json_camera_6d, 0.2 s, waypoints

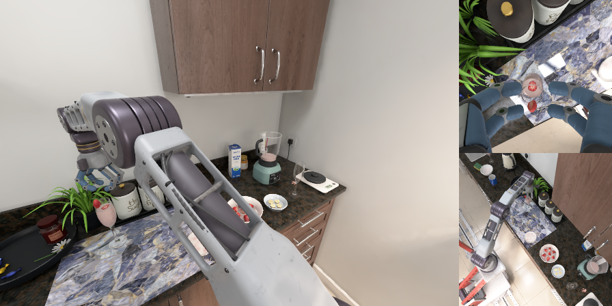R -455 127 590, 0 92 40, 100 0 -1, 34, tips 19 -25 131, 18 25 131, -18 25 131, -18 -25 131. Base. Camera 611, 0 -92 -40
{"arm": {"position": [-0.455, 0.127, 0.590], "rotation": [0.013, -0.399, 0.917, 1.000, 0.001, -0.014], "gripper": 0.034, "thumb": [0.019, -0.025, 0.131], "index": [0.018, 0.025, 0.131], "middle": [-0.018, 0.025, 0.131], "ring": [-0.018, -0.025, 0.131]}, "base": [0.000, 0.000, 0.000]}

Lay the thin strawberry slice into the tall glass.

{"arm": {"position": [-0.429, 0.118, 0.564], "rotation": [0.013, -0.399, 0.917, 1.000, 0.000, -0.014], "gripper": 0.034, "thumb": [0.019, -0.024, 0.131], "index": [0.018, 0.025, 0.131], "middle": [-0.018, 0.024, 0.131], "ring": [-0.018, -0.024, 0.131]}, "base": [0.000, 0.000, 0.000]}
